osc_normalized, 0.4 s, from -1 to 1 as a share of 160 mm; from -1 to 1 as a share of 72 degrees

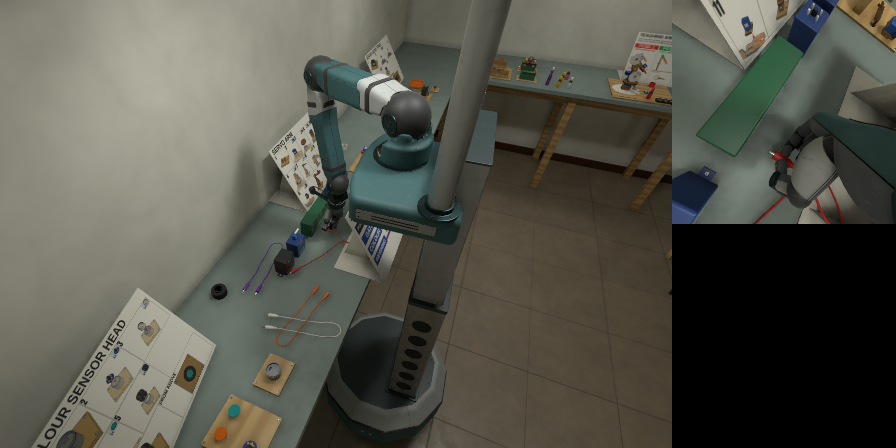R 318 -125 37, 19 55 -81, -14 -80 -58, 0, tips 19 36 106, 19 55 108, 7 45 63. Base. Camera -53 797 1043, 24 -68 -70, -94 -34 0

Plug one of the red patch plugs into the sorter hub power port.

[0.147, -0.006, -0.022, -0.005, -0.011, 0.012, 1.00, 0.000, 0.000, 0.000, 0.000, 0.000, 0.000, 0.000, 0.000, 0.000, 0.000, 0.000, 0.000]
